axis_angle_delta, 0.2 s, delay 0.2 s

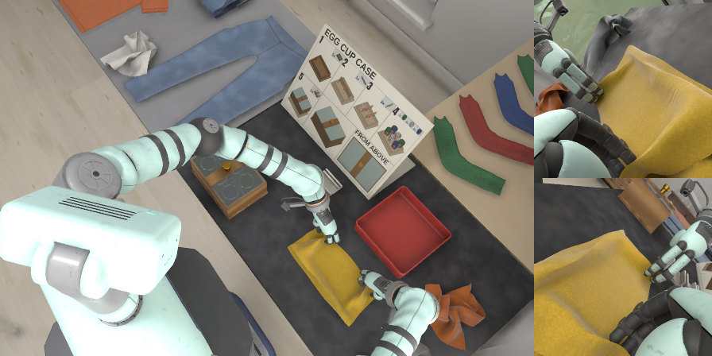R 483 -167 22, 0 4 -100, -3 100 4, 24, tips 13 21 105, 18 58 105, 3 58 105. L 477 16 22, 0 -4 -100, -6 100 -4, 24, tips 13 -21 105, 18 -58 106, 3 -58 105. Base. Camera 122 -228 1228, 24 36 -90, 82 -57 0

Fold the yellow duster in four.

right position: 0.0 -0.5 0.1; gripper: 3.6; thumb: 0.0 -0.7 0.0; index: 0.0 0.6 0.0; middle: 0.0 0.6 0.0
left position: 0.0 0.4 0.1; rotation: -0.28 0.77 -0.57 0.1; gripper: 3.6; thumb: 0.0 0.7 0.0; index: 0.0 -0.6 0.0; middle: 0.0 -0.6 0.0
